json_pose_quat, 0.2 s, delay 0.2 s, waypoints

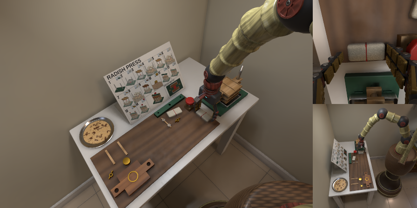R 574 137 45, 0 1 -100, 79 61 1, 93. Camera 47 335 801, 62 6 -78, -1 -100 -8
{"arm": {"position": [0.574, 0.137, 0.045], "rotation": [0.000, 0.442, 0.897, 0.003], "gripper": 0.093}}

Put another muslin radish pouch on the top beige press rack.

{"arm": {"position": [0.574, 0.137, 0.033], "rotation": [0.001, 0.446, 0.895, 0.002]}}
